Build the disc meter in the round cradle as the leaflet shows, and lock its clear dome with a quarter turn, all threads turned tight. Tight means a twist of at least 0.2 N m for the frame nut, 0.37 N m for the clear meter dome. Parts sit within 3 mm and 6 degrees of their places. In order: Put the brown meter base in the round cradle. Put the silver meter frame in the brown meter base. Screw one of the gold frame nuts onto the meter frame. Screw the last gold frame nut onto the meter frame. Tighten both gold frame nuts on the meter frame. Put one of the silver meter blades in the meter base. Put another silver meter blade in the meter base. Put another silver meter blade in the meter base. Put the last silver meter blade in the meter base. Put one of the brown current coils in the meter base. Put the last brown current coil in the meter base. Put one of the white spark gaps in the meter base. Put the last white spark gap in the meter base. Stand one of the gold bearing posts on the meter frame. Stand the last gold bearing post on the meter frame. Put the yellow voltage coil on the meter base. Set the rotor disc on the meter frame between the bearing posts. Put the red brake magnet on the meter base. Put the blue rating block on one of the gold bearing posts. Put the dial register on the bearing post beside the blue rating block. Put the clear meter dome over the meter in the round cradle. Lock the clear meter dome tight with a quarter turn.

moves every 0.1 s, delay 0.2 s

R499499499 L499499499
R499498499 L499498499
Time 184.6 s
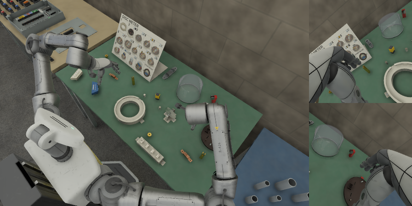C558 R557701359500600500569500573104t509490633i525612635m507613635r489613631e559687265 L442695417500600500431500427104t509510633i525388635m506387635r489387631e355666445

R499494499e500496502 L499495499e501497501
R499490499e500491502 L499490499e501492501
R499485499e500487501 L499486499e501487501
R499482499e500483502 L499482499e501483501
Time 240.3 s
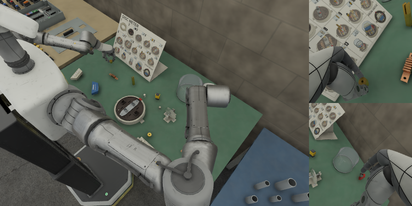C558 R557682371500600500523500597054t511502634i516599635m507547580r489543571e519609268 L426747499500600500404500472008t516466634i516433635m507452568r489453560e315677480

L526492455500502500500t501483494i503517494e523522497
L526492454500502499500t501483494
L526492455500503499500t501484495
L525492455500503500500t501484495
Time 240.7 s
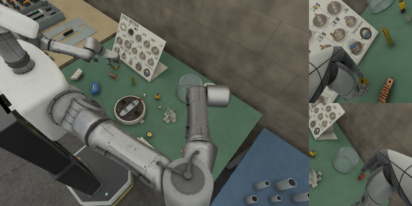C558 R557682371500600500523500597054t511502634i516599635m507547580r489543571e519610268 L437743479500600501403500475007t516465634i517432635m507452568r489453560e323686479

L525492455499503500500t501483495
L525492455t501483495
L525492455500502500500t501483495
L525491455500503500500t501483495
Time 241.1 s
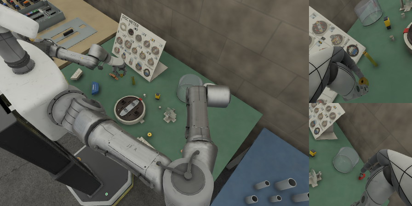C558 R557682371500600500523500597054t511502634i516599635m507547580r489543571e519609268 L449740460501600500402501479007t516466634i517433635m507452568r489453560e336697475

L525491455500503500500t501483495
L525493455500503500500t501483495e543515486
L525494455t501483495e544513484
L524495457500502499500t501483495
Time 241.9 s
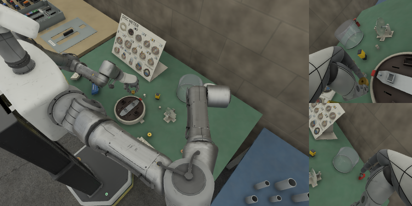C558 R558682371500600500523500597054t511502634i516599635m507547580r489543571e519609268 L471736422501600501401501485008t516466634i517433635m507452568r489453560e370712461

L505508488t501483495
L501506494t501483494
Lt501483494
Lt501483495
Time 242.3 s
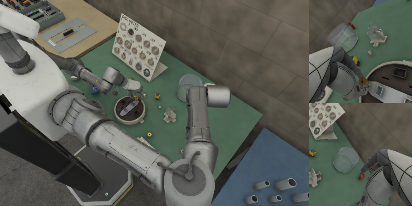C558 R558682371499600500523500597054t511502634i516599635m507547580r489543571e519609268 L476738415500600501401500486008t516466634i517433635m507452568r489453560e378714455

Lt501483495
Lt501483495
Lt501483495
L498499501t501483495
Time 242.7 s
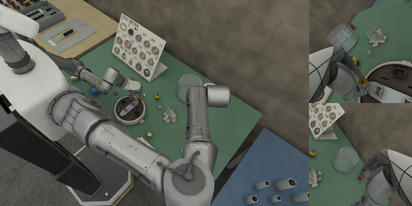C558 R558682371500600500523500597054t511502634i516599635m507547580r489543571e519609268 L476739414500600501401501486008t516466634i517433635m507452568r489453560e378715455

Lt501483495
Lt501483495
Lt501483495
Lt501483495
Lt501483495
L499500500t501483495
L498501500t501483495
L498502500499500500500t501483495
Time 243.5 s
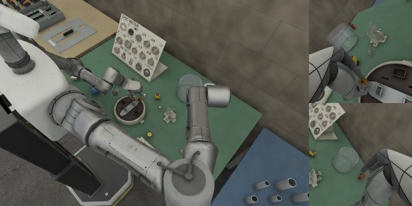C558 R558682371500600500523500597054t511502634i516599635m507547580r489543571e519609268 L475739415500600501401501486008t516466634i517433635m507452568r489453560e378715455

L498503500t501483495
L499503500t501483494
L499503500t501483494
L499503500t501483495
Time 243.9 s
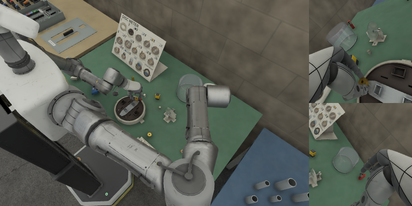C558 R557682371500600500523500597054t511502634i516599635m507547580r489543571e519609268 L475740415500600500401500486008t516466634i517433635m507452568r489453560e377715455

L498504500t501483495
L498504500t501483495
L499503500t501483495
L499502500t501483495
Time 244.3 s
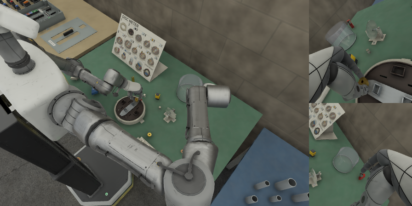C558 R558682371500600500523500597054t511502634i516599635m507547580r489543571e519609268 L475742415500600500401500486008t516466634i517433635m507452568r489453560e376715454

Lt500483495i502516495
Lt500483494
Lt501482494
Lt501483495
Lt501479493i503519493
L500500500500498500500t501479493
L500500500500511500500t501478493i503520493e503489517
L500500500500536500500t501478493
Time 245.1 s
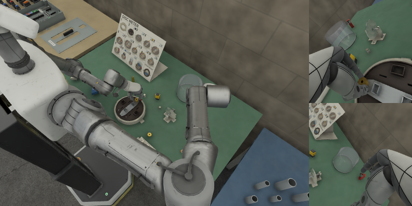C558 R557682371500600500523500597054t511502634i516599635m507547580r489543571e519610268 L475743415500600500401500486008t516466634i517433635m507452568r489453560e376715454

L499500501500554500500t501478493
L499500501500560500500t501478493
L499500501499561500500t501478493
L499499502499559501500t501479493e548424537
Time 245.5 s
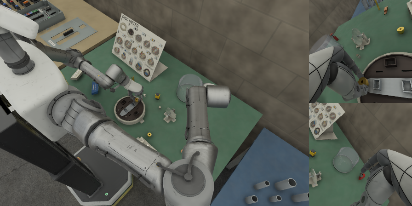C558 R557682371500600500523500597054t511502634i516599635m507547580r489543571e519610268 L476743414500600501405500530007t516466634i517433635m507452568r489453560e378704469

L499500502499557501500t501479493
L499499501499557501500t501479493e554456498
L499499501499558501500t501479493
L499499501499560501500t501480493i504521492
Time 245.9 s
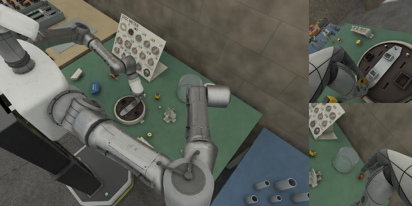C558 R558682371500600500523500597054t511502634i516599635m507547580r489543571e519609268 L476743415501600501462499592007t516465634i516433635m507452568r489453560e397674485

L499499501499561501500t501480493
L499499500500561501500t500480493
L499499500501561501500t500481493e548488459
L499499500502561501500t500481493
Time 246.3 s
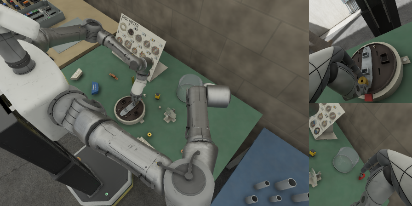C558 R558682371500600500523500597054t511502634i516599635m507547580r489543571e519609268 L476743415501600499546500589007t516464634i517432636m507452568r489453560e417667476

L499499501502552501500t500488496i502513496
L499498501501529501500t500498500i500502500
L498498501501500500500t500501500i500499500
L498499501501469500500e487503514
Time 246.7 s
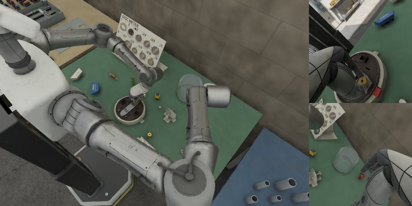C558 R558682371500600500523500597054t511502634i516599635m507547580r489543571e519609268 L476743415500600499597500524007t516465634i517432635m507452568r489453560e433663461

L498499501500449500500t500501500
L498499501500441500500i500499500e465511533
L498499500500439499500t500503500i500498500
L498499499499439499500e453509536
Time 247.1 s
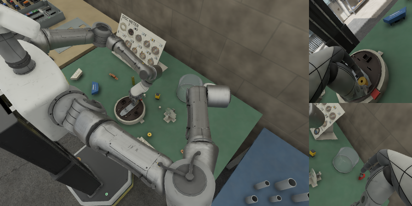C558 R558682371499600500523500597054t511502634i516599635m507547580r489543571e519609268 L476743415500600500584500555010t516466634i517429636m507452568r489453560e429664466

L499499499499440499500i500499499
L498499500499442499500t500502500m500501503r500501502
L498499500499444499500i500501500m500501504r500502504
L497499499499445498500m500501506r500502505e450535507
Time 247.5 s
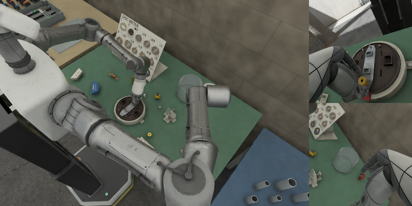C558 R557682371500600500523500597054t511502634i516599635m507547580r489543571e519609268 L476743415499600502510499599014t515469634i517427636m507452568r489453560e410667481

L498499497499445498500i499501500m500500505r500501504
L498499497499443498500
L498499498500441498500m500500502r500501503e460576454
L499499499501439498500m500500502r500501504
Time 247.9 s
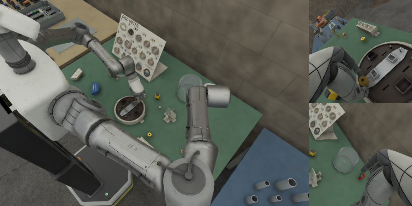C558 R557682371499600500523500597054t511502634i516599635m507547580r489543571e519609268 L476743415498600501434498575014t515470634i517428636m507453574r489455565e390681484

L499499499501441498500t500499500i500501500m499500505r500501505
L499500499501461498500t501497500i500504500
L499501499501487499500t500496499i500504499m500500503r500500501
L499501501501519500500t500500501i500501500
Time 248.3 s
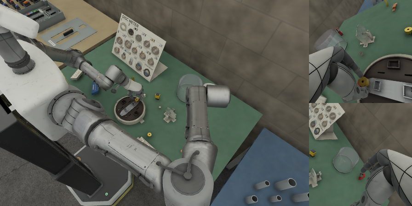C558 R557682371500600500523500597054t511502634i516599635m507547580r489543571e519609268 L476743415499600499400499498014t515470634i516428635m507453577r489456570e378710462

L499500501501545500500t500501500e506456553
L498499501500558500500t501492498i501507498m500500499r500500499
L498498501499560500500t501483495i502516495m500500497r500500497
L499497500498558500500t502479493i503521493m500500496
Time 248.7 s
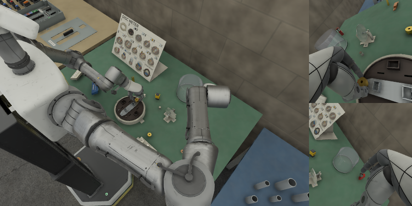C558 R557682371500600500523500597054t511502634i516599635m507547580r489543571e519610268 L476743414500600501402500517012t515469635i517430635m507453580r489456571e378705468

L499497500498554500500t501482494r500500497e550426526
L499497501499552501500t501482494i503519494m500500497r500500497e552442507
L499496501499552501500t501482494m500500497r500500497
L499496500499554501500t501484495i503518494m500500497r500500497
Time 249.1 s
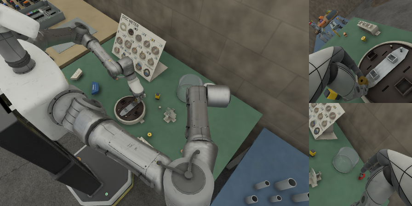C558 R558682371500600500523500597054t511502634i516599635m507547580r489543571e519609268 L476744415500600501448499586007t516466633i517433635m507453576r489456568e394674486

L499497500499557501500t501487496i503516495m500500497r500499497
L499497500499560501500t500489497i502514496m500500497r500499497
L499497499500561501500t500491497i502512496m500500497
L499497499501561501500t500492498i502511497m500500497r500499498e547490458
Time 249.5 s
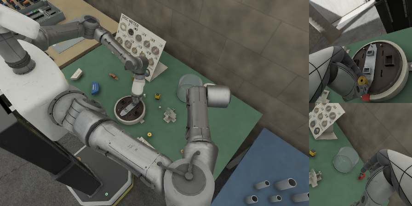C558 R558682371500600500523500597054t511502634i516599635m507547580r489543571e519609268 L476744415501600500525499597007t516465633i517432635m507453573r489456564e414664480

L499497499501561501500t500494498i502510497m500499498
L499497500501552501500t499494498m500499498r500499499
L499497500501529501500t499494498m500499499r499499499
L499498501501510500500t499493498i501511497
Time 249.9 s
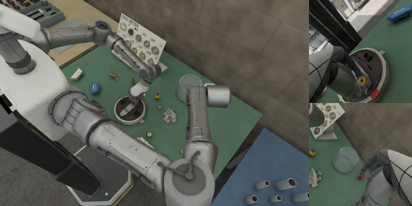C558 R558682371500600500523500597054t511502634i516599635m507547580r489543571e519609268 L476744415500600499591500541007t516465634i517431635m507453569r489455561e432661464

Lt500491497i502513496
L499498501t500490497
Lt500494499i502508498
L499497500t500499500i500501500
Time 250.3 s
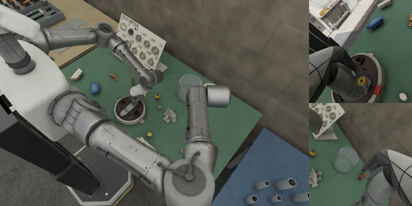C558 R557682371500600500523500597054t511502634i516599635m507547580r489543571e519609268 L476743415500600500599500516008t516465633i516431635m507452568r488454560e435660460

L499497500500491500500t500501500i499500500e499498502
L499498501500468500500t500501500i499500500
L498498500500448499500t500501500i500500499e474507529
L498499500500441499500t500502500i501500500
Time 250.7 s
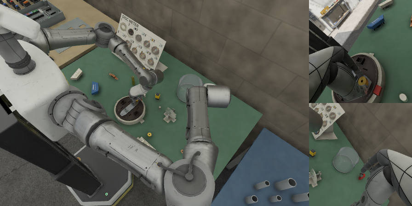C558 R558682371499600500523500597054t511502634i516599635m507547580r489543571e519609268 L476743415500600500598500521009t516466634i516430636m507452568r488454560e435660460

L498499501499440500500e458509537
L498499500499439499500
L498499499499440499500i500501499e453505534
L498499499499444499500
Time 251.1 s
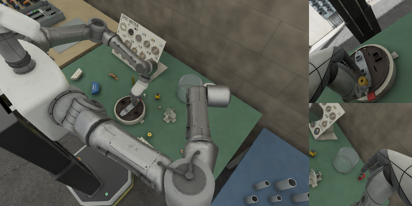C558 R557682371499600500523500597054t511502634i516599635m507547580r489543571e519609268 L476743415500600501552499585012t516468634i517428636m507452568r488454560e421663474

L498500500499448499500
L498499499499450498500e455526512
L497499497498450498500i499501500
L497499497499448498500
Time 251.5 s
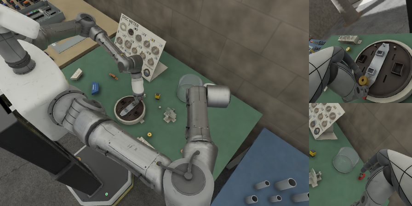C558 R557682371500600500523500597054t511502634i516599635m507547580r489543571e519609268 L476743416498600502471498596012t516468633i517428635m507452568r488454560e403664486

L498500498500444498500t500501500m500501505r500502504
L499499498501440498500t499502500i500499500m500503505r501501506
L499499499501439498500m500501507r501501506
L499499499501452498500t500498501i500503500m499500509r501501508
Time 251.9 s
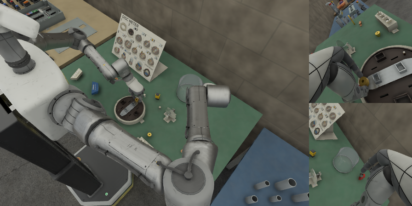C558 R557682371500600500523500597054t511502634i516599635m507547580r489543571e519609268 L476743415499600500413499548012t516468634i516429635m507452569r488454561e384689481

L499500499501476499500t500498500i501503500m499499507r500501505
L499501500501506500500t501491498i502510498m499499502r500501501
L498501501501536500500t502483495i503517495m500500497r500500497
L498499501501555500500t502480494i503519494r500500497
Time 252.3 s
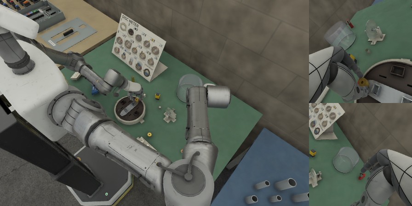C558 R558682370499600500523500597054t511502634i516599635m507547580r489543571e519609268 L476743415500600499401500485011t515469634i516430635m507454579r490456570e379710461

L499499502500560500500t502481494i502517494m500500497r500500497
L500498502499558500500t502481494i502517494m500500497r500500497
L500498502498553500500t502481494m500500497r500500497
L500498503498549500500t501482494i502516494m500500497r500499497
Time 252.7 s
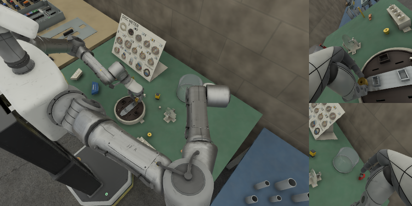C558 R557682371500600500523500597054t511502634i516599635m507547580r489543571e519610268 L475743414500600501414499551007t516466634i518434635m507453576r489456567e384690480

L501498503499548501500t501483495i501515495m500500497r500499497e550449497
L501498502500548501500t501485495i501514495m500500497r500499497
L501498501499551500500t501487496m500500497
L501498500499556500500t501488496m500499497r500499498
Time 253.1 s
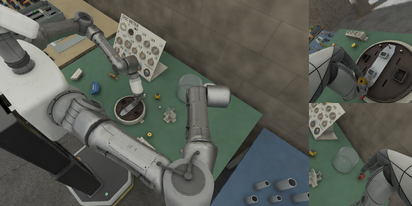C558 R557682371500600500523500597054t511502634i516599635m507547580r489543571e519609268 L475744415500600501472499596006t516465633i517432635m507453572r489455563e404662487

L501498499500560501500t500489497
L501498499501561501500t500489497m500499499r499498499e549495457
L500498499501561501500t500488497i503517495m500499499
L500498499501561500500t500488496e540491458
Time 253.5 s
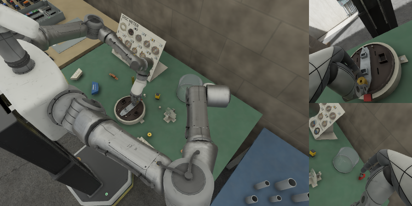C558 R557682371500600500523500597054t511502634i516599635m507547580r489543571e519609268 L475743415501600500550500587007t516464633i516431635m507452568r489454560e421661475

L500498499501548500500t500494498i501509498
L499498499501524501500t500500499i499500500m500501501r501501500
L498497499500494501500t500501500i500499500
L498498499500464500500
